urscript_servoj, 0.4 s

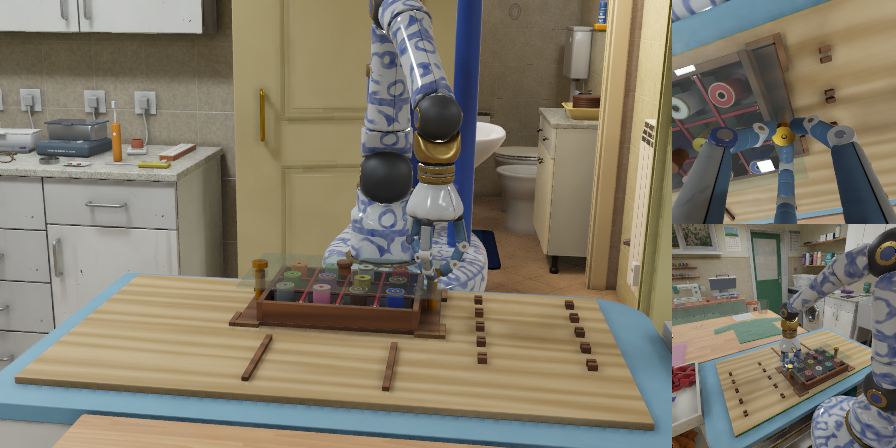R joints -8 5 12 123 -1 52 -25, 385 113 90, -1 0 -100, 70 71 0, 19, tips 0 -17 145, 17 6 145, -13 12 145. Torso joints 478. Base. Camera 1688 158 501, -96 -15 -25, -16 99 1
servoj([-0.1312, 0.0948, 0.2079, 2.1381, -0.0174, 0.9160, -0.4407])
rq_move(220)
set_thumb([0.000, -0.017, 0.145])
set_index([0.017, 0.006, 0.145])
set_middle([-0.013, 0.012, 0.145])
set_torso([0.478])
set_base([0.000, 0.000, 0.0000])

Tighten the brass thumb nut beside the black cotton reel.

servoj([-0.1332, 0.0760, 0.2096, 2.1448, -0.0146, 0.9190, -0.4330])
rq_move(219)
set_thumb([0.000, -0.018, 0.145])
set_index([0.018, 0.008, 0.145])
set_middle([-0.014, 0.011, 0.145])
set_base([0.000, 0.000, -0.0001])
